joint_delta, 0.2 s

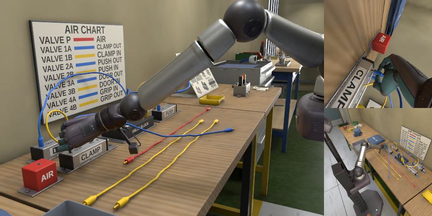R joints -48 71 -25 63 5 -15 -56, 738 404 68, 87 -23 -44, 20 97 -10, 3, tips 17 34 106, 18 58 107, 7 45 62, -10 43 55, -22 42 51. Torso joints 719. Base. Camera 126 967 366, 45 -86 -24, -89 -46 -2

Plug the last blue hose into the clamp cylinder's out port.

R499499499500500504500497t502513493i503486493m500500500r500500500l500500500
